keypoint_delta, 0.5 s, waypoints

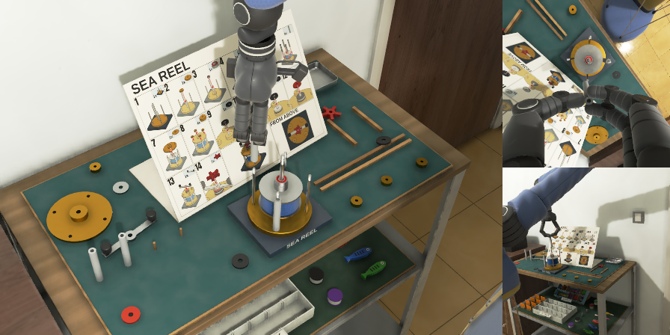R 13 802 866, -1 100 0, -17 0 -99, 0, tips 0 -13 158, 15 10 160, -15 8 160. Base. Camera 1039, 1 72 69, 100 -1 0

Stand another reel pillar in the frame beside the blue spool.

R500564500500500499500499499t500502499i500498499m500499500 B500500500
